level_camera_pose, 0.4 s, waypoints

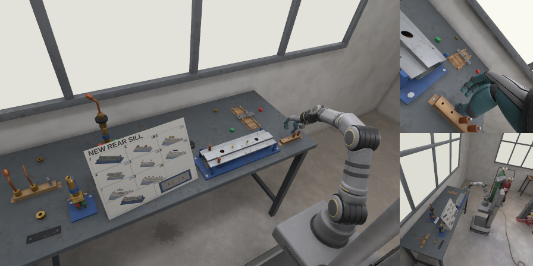R 537 863 1006, -1 100 1, -47 -1 88, 25, tips 12 20 104, 20 58 105, 5 58 105. Base. Camera 960, 4 67 74, 100 -7 0
R634716502499600501453499588025t500500500i500500500m500500500 B500500500

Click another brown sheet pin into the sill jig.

R647719509500600501453500588025m500501500
